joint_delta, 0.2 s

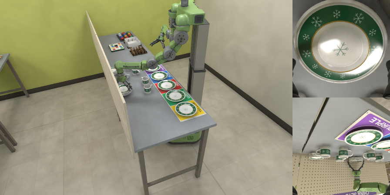R joints 81 0 75 16 142 161 -106, 262 -537 974, 41 53 -74, -79 62 0, 126, tips 18 -101 127, 18 102 128, -18 102 128, -18 -102 129. L joints -4 32 16 45 142 115 -58, 624 163 875, -1 0 -100, 91 -41 -1, 126, tips 18 85 140, 18 -85 140, -18 -85 140, -18 86 140. Torso joints 787. Base. Camera 303 1685 1919, 5 -79 -61, -100 -1 -7

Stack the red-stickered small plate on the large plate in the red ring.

R500500500499500500500500t500500500i500500500m500500500r500500500 L501502493499507489512500t500500501i500500499m500500500r500500500 B500500500
